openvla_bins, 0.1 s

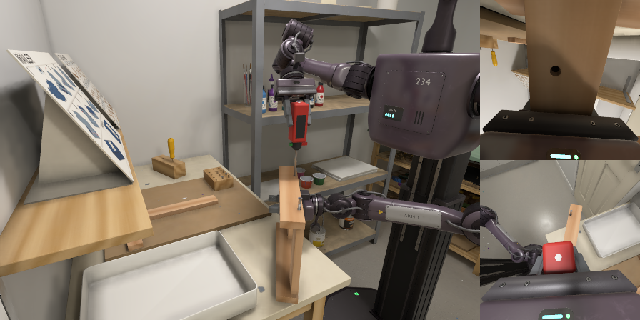R 163 -106 754, 9 97 -22, -99 6 -14, 42. L 104 140 873, -100 -2 7, -7 35 -93, 59. Base. Camera 574, -1 -93 -36

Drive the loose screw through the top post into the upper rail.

128 120 125 128 128 128 73 128 128 128 128 128 128 114 128 128 128
